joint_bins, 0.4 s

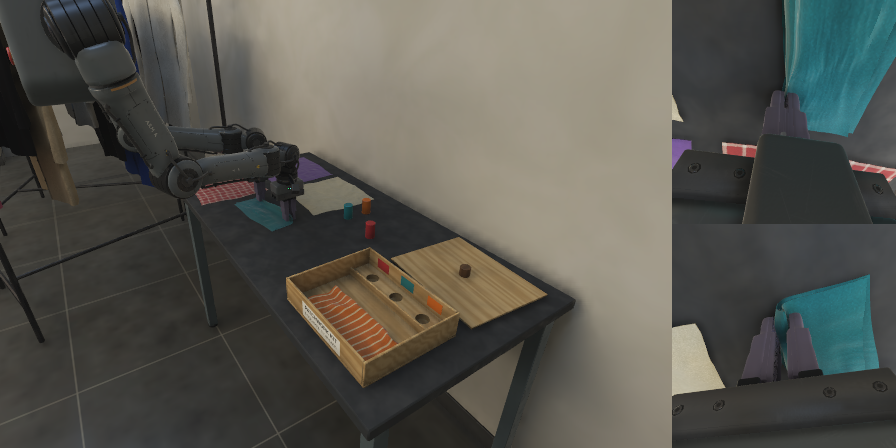R joints 14 -4 -18 73 -4 -87 -68, 490 -95 779, 0 0 -100, -100 -1 0, 13. L joints 11 -4 -21 77 4 -88 -72, 470 87 780, 0 0 -100, -100 -2 0, 2. Torso joints 513. Base. Camera -23 -1171 1402, 48 73 -48, 84 -54 1

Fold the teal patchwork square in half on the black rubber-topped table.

127 128 128 132 128 125 128 18 127 128 128 131 128 125 128 0 128 128 128 128
